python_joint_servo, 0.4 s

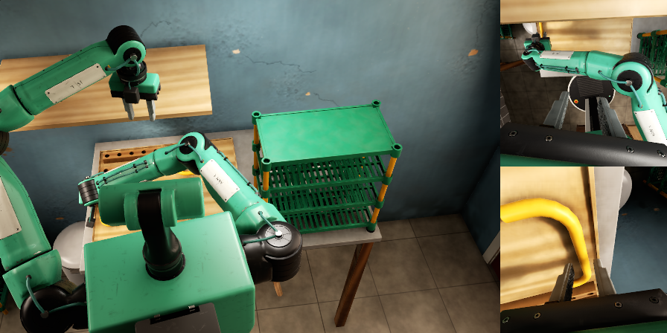R joints 87 -14 -118 67 62 -62 -74, 647 193 43, 53 2 -85, 13 99 10, 30. L joints 127 15 -86 87 -55 105 -123, 481 -10 538, 1 1 -100, -36 -93 -1, 44. Torso joints 649. Base. Camera -465 -33 1363, 64 -18 -75, -27 -96 0
right.servo_j([1.520, -0.242, -2.051, 1.168, 1.090, -1.082, -1.299])
right.gripper.move(0.030)
left.servo_j([2.214, 0.256, -1.492, 1.515, -0.966, 1.826, -2.151])
left.gripper.move(0.044)
torso.move(0.649)
base.move(0.000, 0.000, 0.000)

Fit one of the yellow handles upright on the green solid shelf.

right.servo_j([1.494, -0.248, -2.063, 1.148, 1.069, -1.068, -1.294])
left.servo_j([2.214, 0.256, -1.492, 1.517, -0.966, 1.825, -2.151])
